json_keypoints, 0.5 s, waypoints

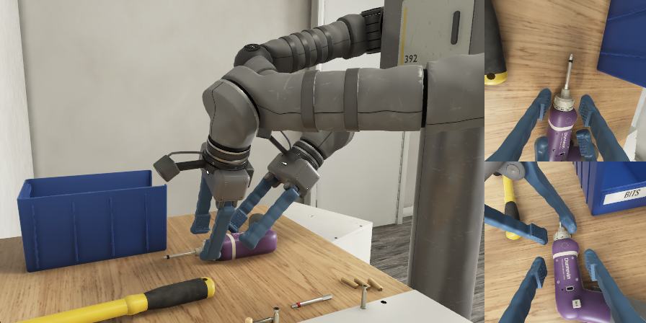R 553 25 808, 71 -2 -71, -2 -100 1, 61. L 623 36 808, 6 -41 -91, -2 -91 41, 45. Camera 815 622 1052, -40 -90 -18, -92 40 1
{"right": {"points": [467.7, 27.1, 892.7, 553.5, 65.1, 807.9, 551.8, -15.6, 808.3]}, "left": {"points": [616.2, 85.1, 917.1, 622.6, 5.9, 821.4, 623.8, 65.3, 794.6]}}

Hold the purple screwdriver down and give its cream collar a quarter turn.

{"right": {"points": [473.9, 25.4, 872.7, 559.2, 64.5, 787.7, 557.8, -16.2, 787.4]}, "left": {"points": [617.2, 77.3, 899.0, 624.1, -1.8, 803.4, 625.3, 57.6, 776.5]}}
